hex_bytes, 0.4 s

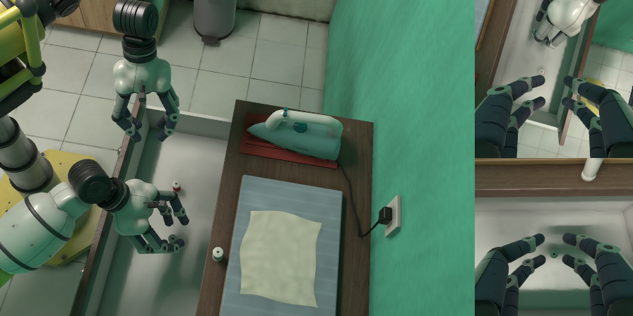R -95 1351 446, 55 83 -8, -15 0 -99, 41, tips 29 -33 234, 29 33 235, -29 34 235, -29 -34 235. L -169 1195 701, 3 94 -35, -99 0 -10, 42, tips 29 34 235, 29 -33 235, -29 -34 235, -29 34 234. Camera 1463, 6 89 46, 100 -7 0

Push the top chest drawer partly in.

78980939880A76C7FDCB9800800800800800800800800800800800800800800800800800800CB2800800800800800800800800800800800800
